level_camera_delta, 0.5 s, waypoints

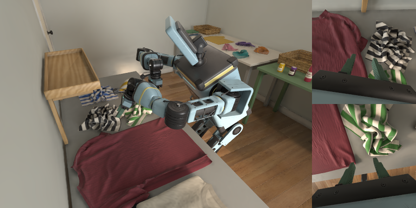R -9 645 1080, -5 100 -2, -47 -1 88, 52. L -214 645 866, -52 85 -4, -10 -1 100, 47. Base. Camera 1611, 0 56 83, 100 0 0

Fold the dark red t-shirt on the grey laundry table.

R548560464501502496503 L440564496500503506500 B500500500
